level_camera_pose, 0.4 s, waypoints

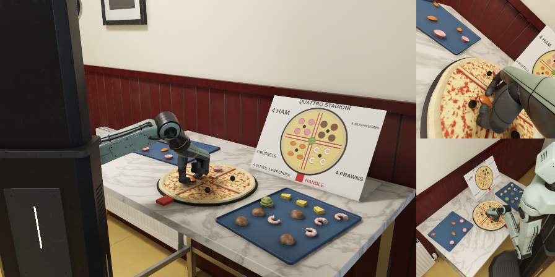R -60 520 1183, 0 100 0, 66 0 75, 12, tips 22 33 129, 24 75 130, 8 54 76, -13 52 68. Base. Camera 1390, 0 29 96, 100 1 0
R485630546500600500566500575012t500500500i500500500m500500500r500500500 B500500500

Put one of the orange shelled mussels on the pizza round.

R485628546500600500566500575017t500497500i498507500m500499511r500497511
